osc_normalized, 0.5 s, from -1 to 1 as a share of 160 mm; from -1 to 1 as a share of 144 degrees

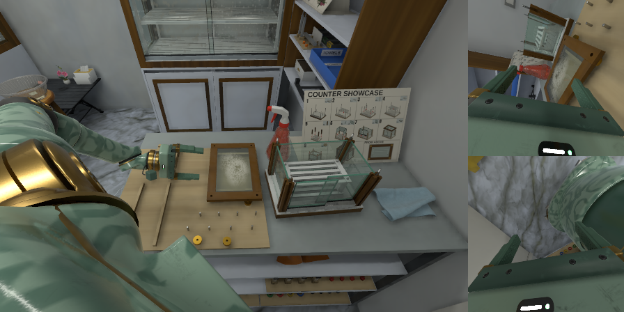R -9 -253 641, 1 0 -100, -32 95 -1, 110. L 349 476 999, 74 -64 -22, -21 10 -97, 110. Base. Camera 86 57 1516, 51 49 -71, 69 -72 0

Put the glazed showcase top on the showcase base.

[0.000, 0.000, 0.000, 0.000, 0.000, 0.000, -1.00, -0.056, 0.093, -0.055, 0.010, -0.023, -0.028, -1.00, 0.000, 0.000, 0.000]
